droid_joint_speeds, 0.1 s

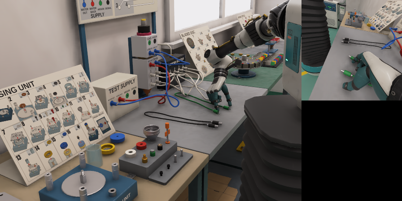R joints -27 77 47 139 -87 -95, 126 -611 16, -28 30 -91, 74 67 0, 50, tips 15 2 125, 15 91 126, 7 43 74, -10 40 66, -21 39 60. Torso joints 335. Base. Camera 377 759 548, 5 -94 -34, -100 -4 -4

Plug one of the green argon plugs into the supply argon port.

[0.15, -0.07, -0.19, -0.15, -0.16, -0.06, 0.48, 0.000, 0.000, 0.000, 0.000, 0.000, 0.000, 0.000, 0.000, 0.000, 0.000, 0.000, 0.000, 0.000, 0.000, 0.000, 0.000, 0.000, 0.000, 0.00]
